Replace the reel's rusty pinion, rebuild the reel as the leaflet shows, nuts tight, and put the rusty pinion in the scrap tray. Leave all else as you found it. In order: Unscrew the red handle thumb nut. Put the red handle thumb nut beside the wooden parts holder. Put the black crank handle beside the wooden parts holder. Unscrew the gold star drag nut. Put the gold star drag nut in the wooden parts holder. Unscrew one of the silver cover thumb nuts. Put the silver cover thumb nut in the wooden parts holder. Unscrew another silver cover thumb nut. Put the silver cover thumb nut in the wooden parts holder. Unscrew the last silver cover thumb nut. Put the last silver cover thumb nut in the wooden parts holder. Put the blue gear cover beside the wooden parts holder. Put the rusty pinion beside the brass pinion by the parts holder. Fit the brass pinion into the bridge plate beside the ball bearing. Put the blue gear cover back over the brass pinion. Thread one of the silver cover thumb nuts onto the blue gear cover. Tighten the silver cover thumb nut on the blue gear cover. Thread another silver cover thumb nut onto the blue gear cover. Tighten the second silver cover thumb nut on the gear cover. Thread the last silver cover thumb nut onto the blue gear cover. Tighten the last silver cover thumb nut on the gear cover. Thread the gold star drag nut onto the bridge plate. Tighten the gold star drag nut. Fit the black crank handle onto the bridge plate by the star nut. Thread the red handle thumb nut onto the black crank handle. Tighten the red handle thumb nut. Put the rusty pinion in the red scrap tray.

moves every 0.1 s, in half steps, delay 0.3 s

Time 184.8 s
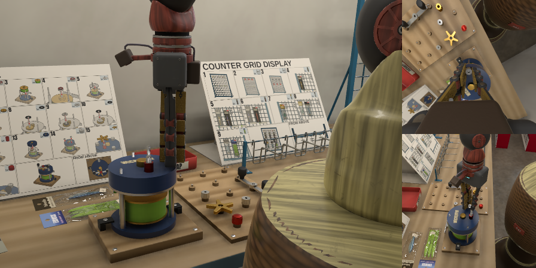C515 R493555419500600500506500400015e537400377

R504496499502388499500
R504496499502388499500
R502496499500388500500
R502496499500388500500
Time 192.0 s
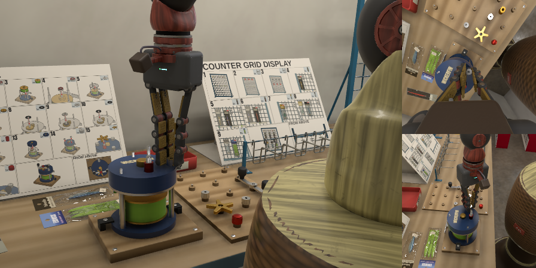C515 R493555419500600500586500449015e538400377

R502498499500382500500
R502498499500382500500
R502498499500382500500
R502496499502382499500
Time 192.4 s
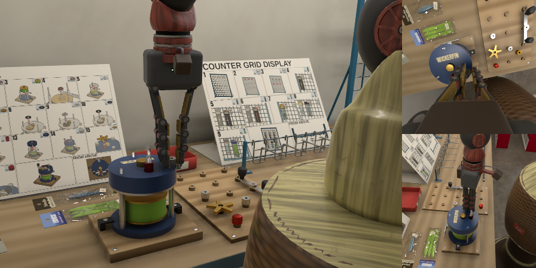C515 R493555419500600500592500540015e538400377

R502498499502382499500
R502498499502380499500
R502498499502380499500
R502496499502382499500
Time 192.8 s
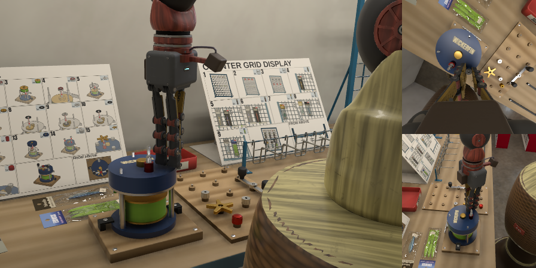C515 R493555419500600500533500594015e538400377

R502496499502382499500
R502496499502382499500
R504496499502382499500
R504496499502382499500
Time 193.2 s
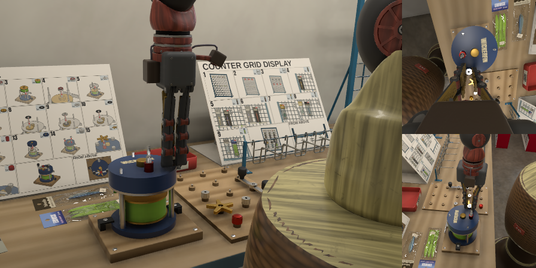C515 R493555419500600500452500588015e538400377

R504496499502382499500
R504496499502382499510
R504496499500382500507
R504496499500388500500
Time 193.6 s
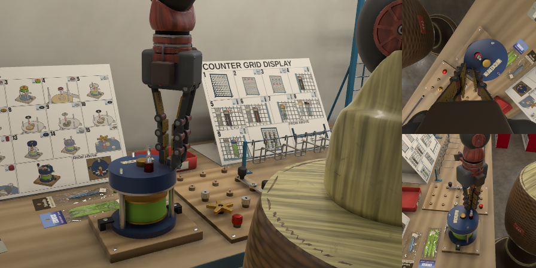C515 R493555419500600500403500523015e538400377

R504498499502428499500
R504498499502470499500
hold
R500496500
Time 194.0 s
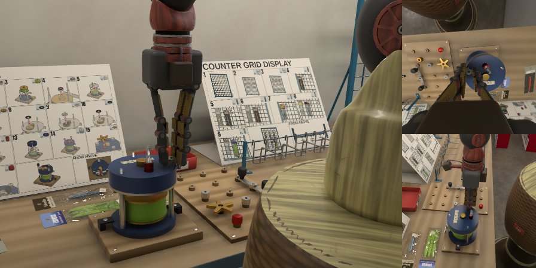C515 R493555419500600500411500454015e538400377

hold
hold
hold
R502498499500546500500
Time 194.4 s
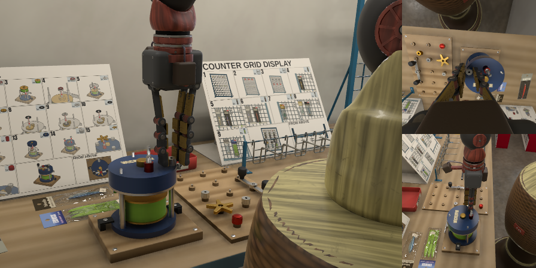C515 R493555419500600500418500443022e538400377

R502498499500594500500
R502498499498618501500
R502496499499618503500
R503496501500618500500
R502496499500618500500
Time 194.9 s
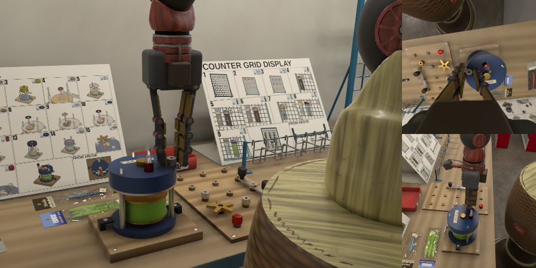C515 R493555419500600500405500470022e537400377

R502498499500618500500
R502498499500618500500
R502498499500618500500
R502496499500618500500
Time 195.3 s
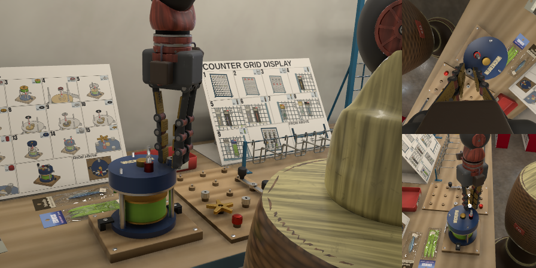C515 R493555419500600500414500551022e537400377

R502496499499618503500
R502496499499618503500
R504498499500618500500
R504498499500618500500
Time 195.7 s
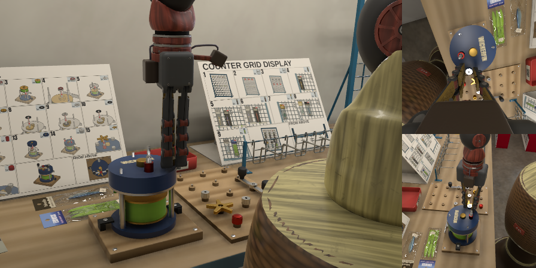C515 R493555419500600500479500598022e537400377

R502498499498618501500
R502498499498620501500
R502498499500620500500
R502496499500618500500
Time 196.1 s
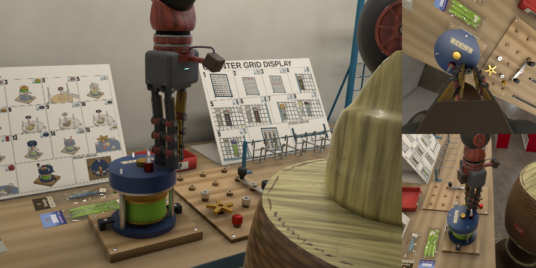C515 R493555419500600501558500581022e538400377

R501496497500618500500
R502496499499618503500
R502498499501618502500
R502498499500618500487
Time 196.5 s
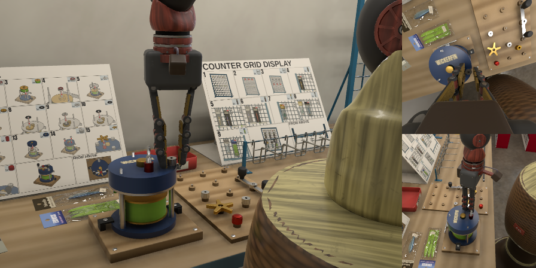C515 R493555419500600500599500511022e538400377

R501498497498618501500
R499496498498610501500
R502496499500572500500
hold
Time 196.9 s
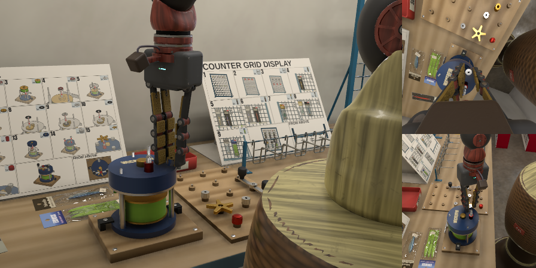C515 R493555419500600500575500434022e538400377

R504498499500506500500
hold
hold
hold
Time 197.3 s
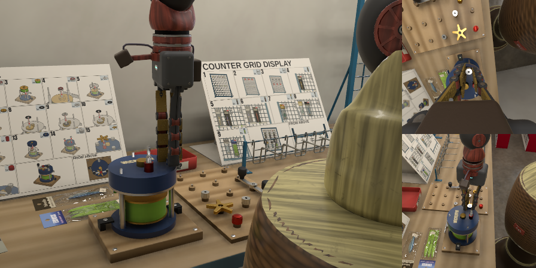C515 R493555419500600500531500405016e537400377

R504498499500452500500
R504498499502406499500
R504498499502382499500
R504498499500380500500
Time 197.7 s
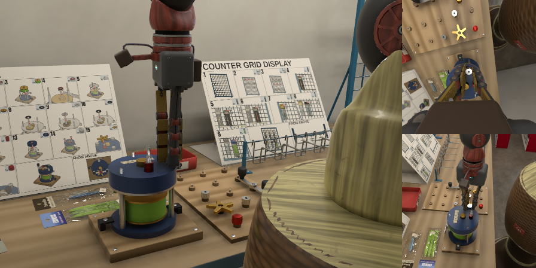C515 R493555419500600500530500405015e538400377

R504498499500380500500
R502498499500382500500
R502498499502382499500
R502498499502382499500
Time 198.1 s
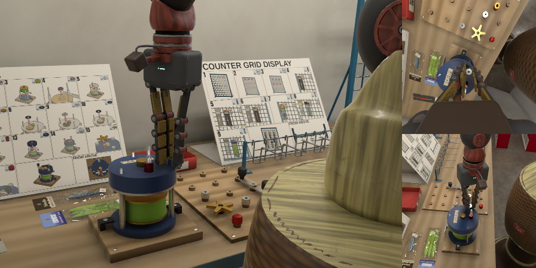C515 R493555419500600500586500449015e538400377

R502498499500382500500
R502498499499382498500
R502498499502380499500
R502498499502380499500
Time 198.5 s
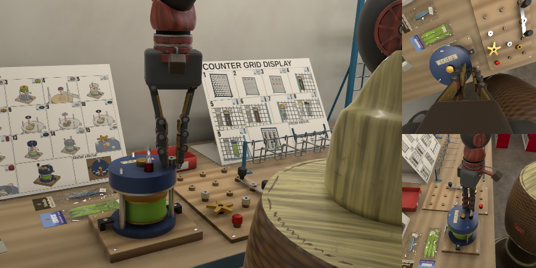C515 R493555419500600501596500530015e538400377

R502498499500382500500
R502498499499382498500
R502498499502382499500
R502498499502382499500
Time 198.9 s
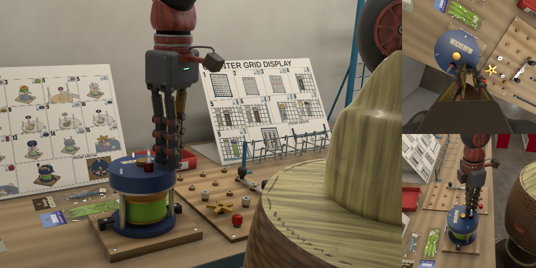C515 R493555419500600500542500591015e538400377

R501498497502382499500
R501498497502380499500
R501498497500380500500
R504498499500382500500
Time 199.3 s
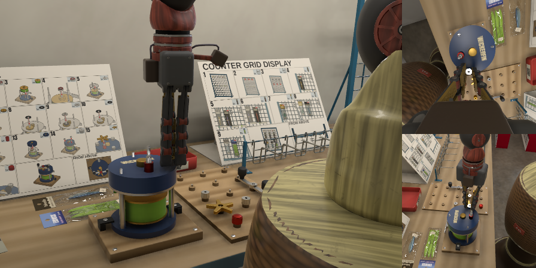C515 R493555419500600500461500592015e538400377

R504498499500382500500
R503498497502382499510
R503498497502382499507
R504498499500390500500
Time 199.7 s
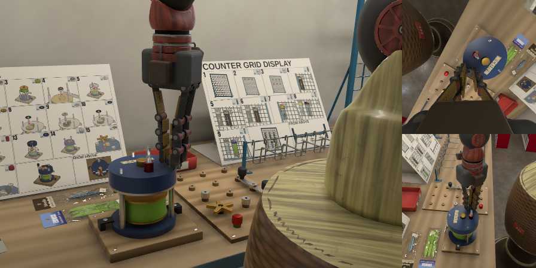C515 R493555419500600500406500533015e538400377

R504498499500428500500
R502496499500470500500
hold
R500496500
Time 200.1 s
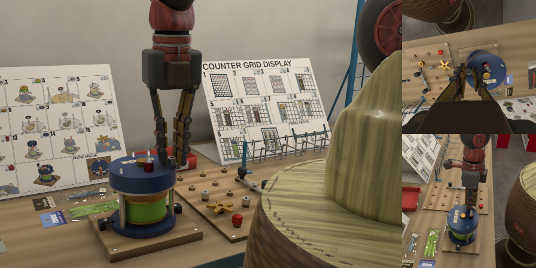C515 R493555419500600500411500454019e538400377

hold
hold
hold
R502498499501546502500
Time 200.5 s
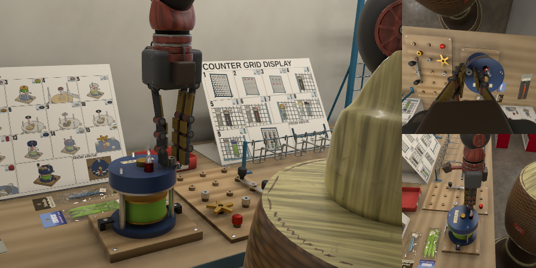C515 R493555419500600500418500442022e538400377

R502498499501592502500
R502498499500616500500
R502496499500616500500
R502496499500616500500
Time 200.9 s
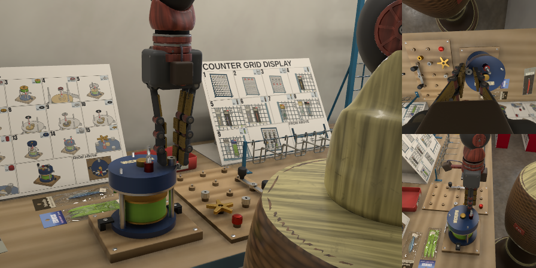C515 R493555419500600500408500460022e538400377

R502498499498618501500
R503498501498618501500
R503498501500616500500
R502496499500616500500
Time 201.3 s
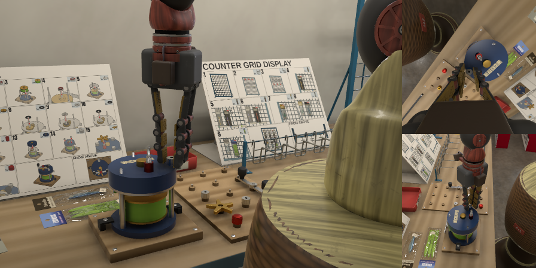C515 R493554419500600500408500540022e538400377

R501496497500618500500
R502496499500618500500
R502498499500616500500
R502498499501616502500
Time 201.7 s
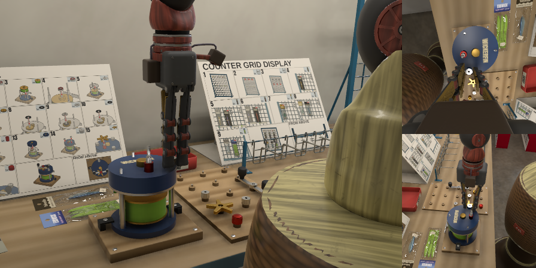C515 R493555419500600500467500594022e538400377

R504498499501616502500
R504496499498618501500
R502498499498618501500
R500498500500618500500
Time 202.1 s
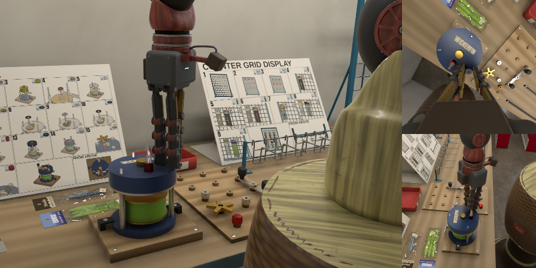C515 R493555419500600501547500588022e538400377

R502498499500616500500
R502496499500616500500
R504496499501616502500
R501498497501616502500
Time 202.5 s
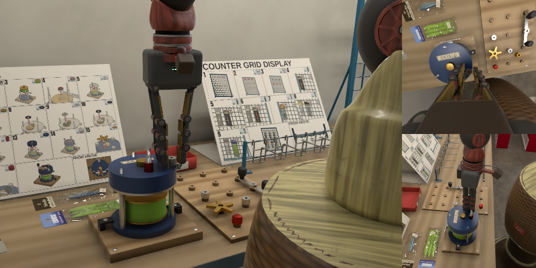C515 R493555419500600500597500525022e538400377

R501498497499618503487
R502498499498618501500
R502496499498610501500
R502496499500570500500
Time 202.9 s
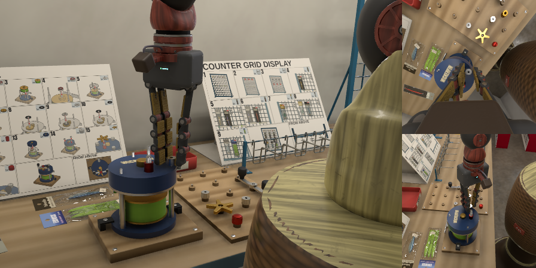C515 R493555419500600501584500446022e538400377

R502496499500528500500
hold
hold
hold
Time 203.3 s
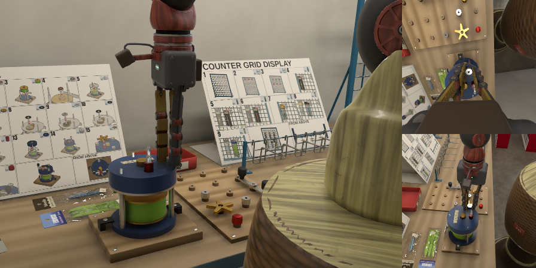C515 R493554419500600500537500407016e538400377

hold
R502498499502454499500
R504498499502410499500
R502496499500386500500
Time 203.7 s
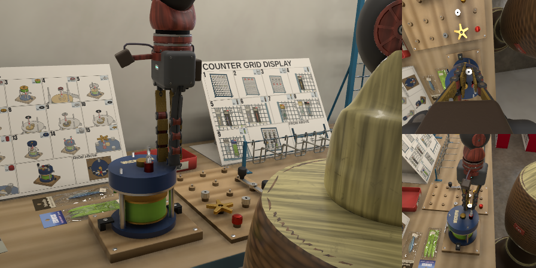C515 R493555419500600500537500407015e538400377

R502496499500384500500
R502496499500382500500
R502496499500382500500
R502496499500384500500
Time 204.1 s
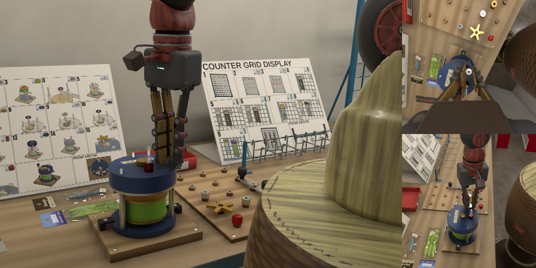C515 R493554419500600500583500444015e538400377

R502496499502384499500
R502496499502382499500
R502496499500382500500
R502496499500382500500
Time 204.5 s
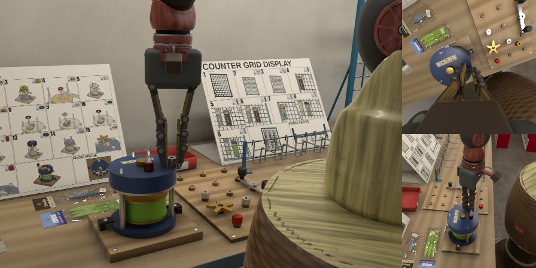C515 R493554419500600500597500523015e538400377

R502496499502384499500
R502496499502384499500
R502496499502384499500
R502496499502382499500
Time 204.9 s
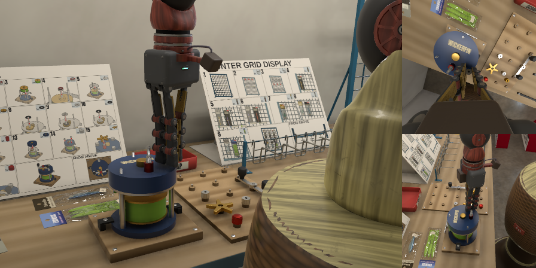C515 R493554419500600500548500588015e538400377

R502494499502382499500
R502494499502382499500
R504494499502382499500
R504494499502382499500
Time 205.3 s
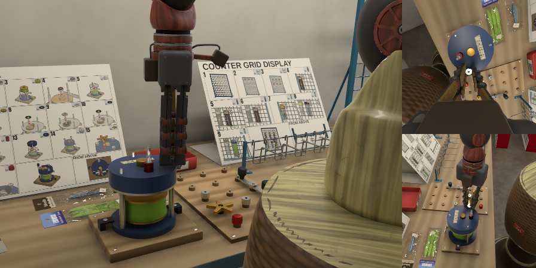C515 R493554419500600500469500595015e538400377

R504494499502384499500
R504494499502384499500
R504494499502382499500
R504494499502382499500
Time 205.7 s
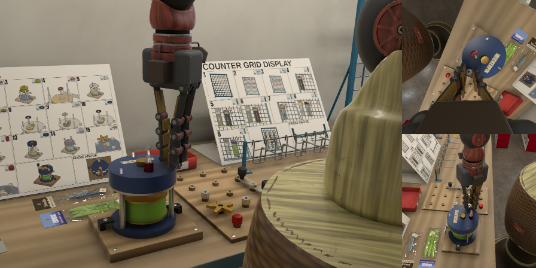C515 R493554419500600500409500541015e538400377

R504494499500390500500
R504494499500430500500
R502496499500472500500
hold
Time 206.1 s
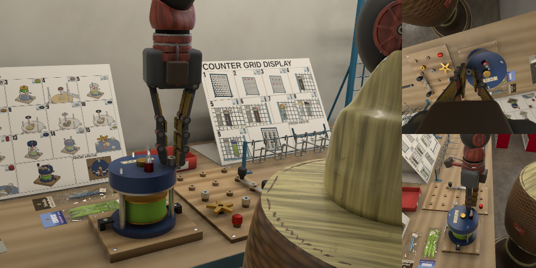C515 R493554419500600500408500461015e538400377

hold
hold
R502480499500508500500
R505464502500520500500
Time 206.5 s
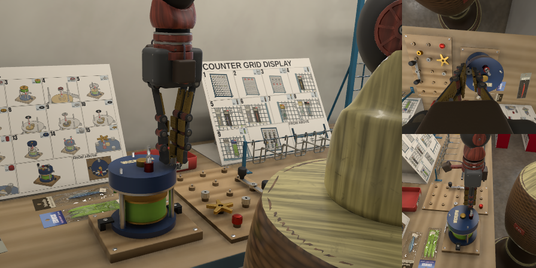C515 R493554419500600500418500443015e538400376

R517462517500556500500
R533476533500590500500
R542494547500610500500
R544506552500614500500
R544518552499614498500
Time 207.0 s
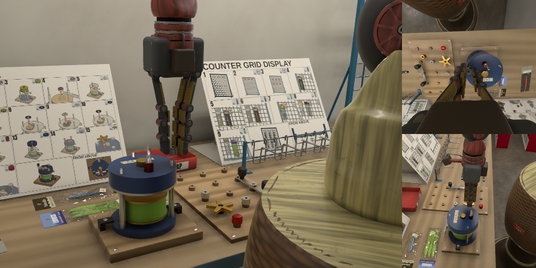C515 R494549420500600500409500458015e541398374

R543524551499614498500
R542532547502614499500
R542534547502614499500
R541538545502614499500
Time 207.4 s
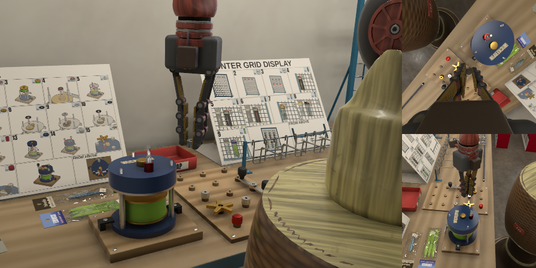C515 R502550430499600499406500535015e543399379

R539538544500614500500
R539538544502612499500
R539538544499612498500
R538538542501614497500
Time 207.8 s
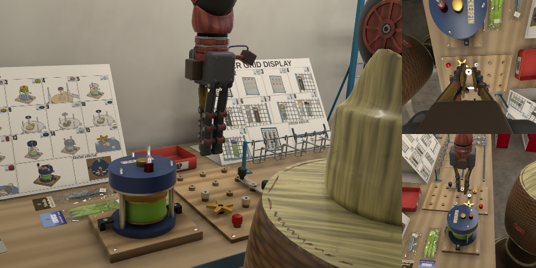C515 R510557440499600499460500592015e542403388

R537540540502614499500
R531540534502610499500
R526540525500600500500
R515530512502564499500
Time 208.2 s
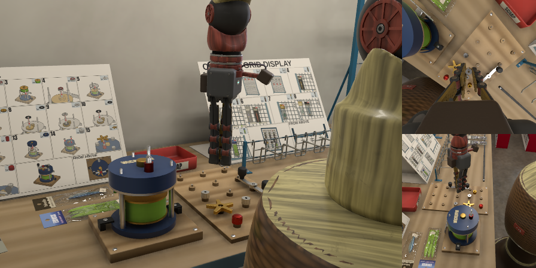C515 R518566450500600499538501592015e541408399

R505520502502526499500
hold
hold
hold
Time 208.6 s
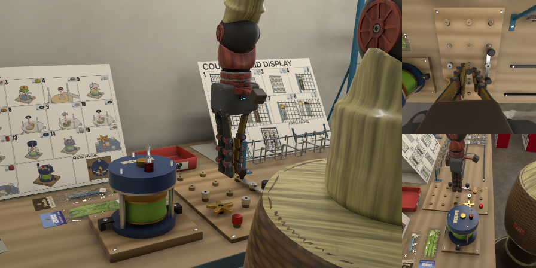C515 R523574455500600499587500550015e541414407

hold
hold
hold
hold
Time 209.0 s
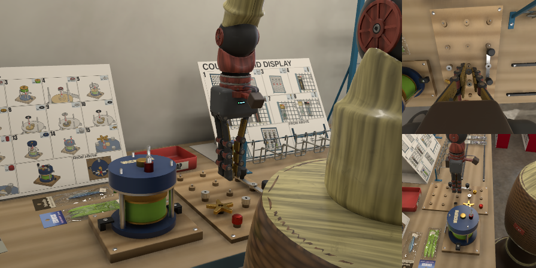C515 R523575455500600500588500548015e541414408

hold
hold
hold
R501496496
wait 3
R501512497
R501526497
R503536497
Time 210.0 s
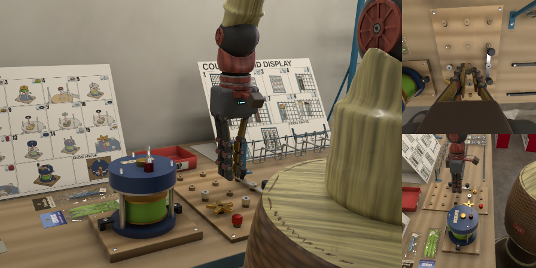C515 R523575455500600500588500548015e541414407

R501532497
R501524496
R499514498
hold
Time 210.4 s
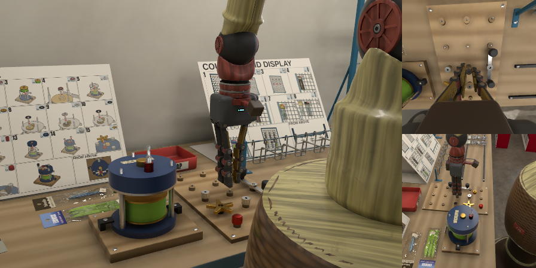C515 R523580455500600500588500548015e540417411

hold
R503500497500500500510
R503498497500500500508
hold
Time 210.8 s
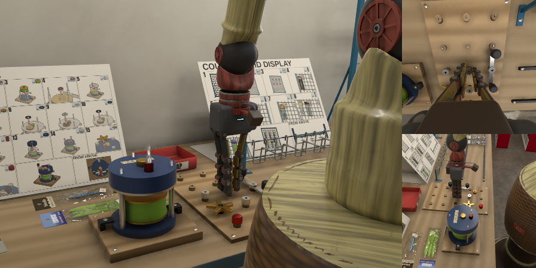C515 R523584455500600500588500548015e539420413

hold
hold
hold
hold
R499496498
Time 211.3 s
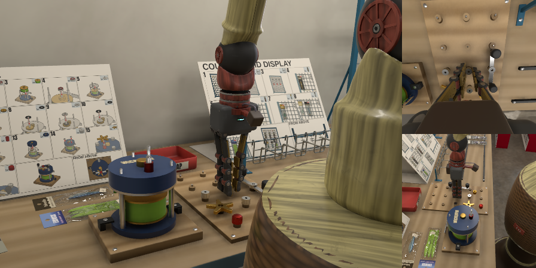C515 R523584455500600500588500548019e539420413

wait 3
R501480497
R501460496500500500506
R499442496
R495434491
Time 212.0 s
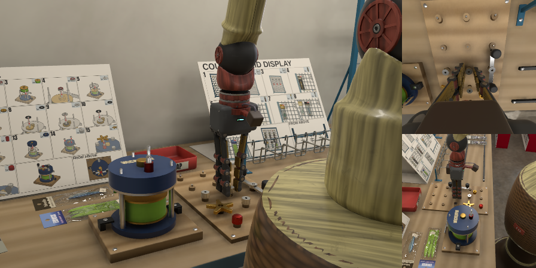C515 R523584455500600500588500548023e539420413

R478432478
R460432463
R444434450
R437432442498502501500
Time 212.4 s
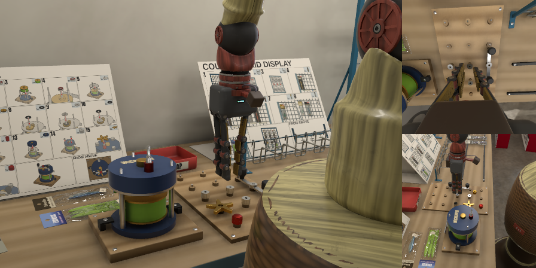C515 R522572454500600500588500548026e541413406

R434432438
R432432439
R432436439
R429438438
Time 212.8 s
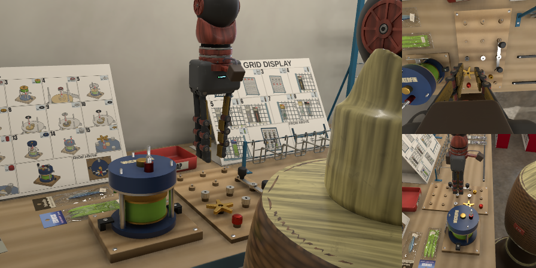C515 R510559444501600501588499547029e540405393

R428442434
R426448435
R429462438
R436476446
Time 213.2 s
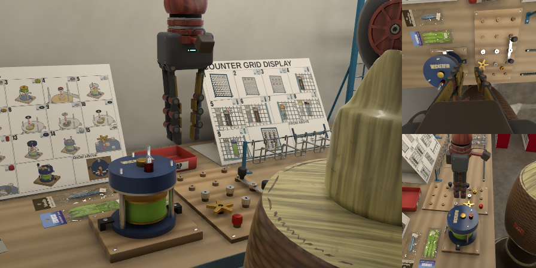C515 R498548433501600501588499547029e541399380

R457502462
R475524477
R492542490
R497546499
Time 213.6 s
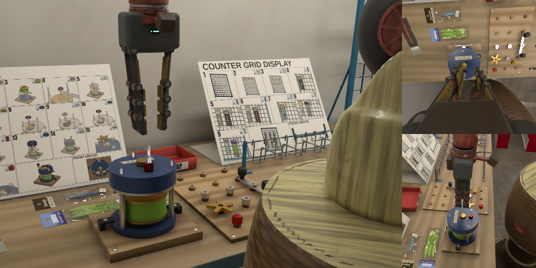C515 R482540420501600501588499547029e540397373

R502536499
R502520499
R502506499
Re488492508
